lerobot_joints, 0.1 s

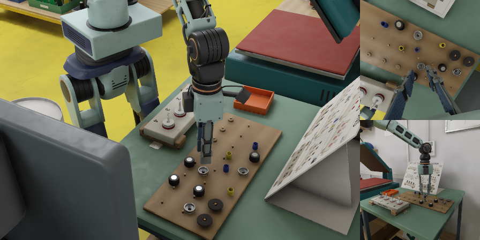R joints 4 51 -12 72 10 59 -76, 630 -112 83, -1 0 -100, 86 -52 -1, 34. Torso joints 443. Base. Camera 1208 -640 771, -62 49 -61, 63 78 -1
{"j1.pos": 3.8, "j2.pos": 51.1, "j3.pos": -11.7, "j4.pos": 71.6, "j5.pos": 10.4, "j6.pos": 59.2, "j7.pos": -75.6, "grip.pos": 25, "t1.pos": 443.0, "forward.pos": 0.0, "left.pos": 0.0, "turn_left.pos": 0.0}

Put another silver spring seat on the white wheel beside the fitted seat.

{"j1.pos": 4.2, "j2.pos": 52.3, "j3.pos": -11.4, "j4.pos": 72.1, "j5.pos": 10.9, "j6.pos": 56.7, "j7.pos": -75.4, "grip.pos": 25, "t1.pos": 443.1, "forward.pos": 0.0, "left.pos": 0.0, "turn_left.pos": 0.0}
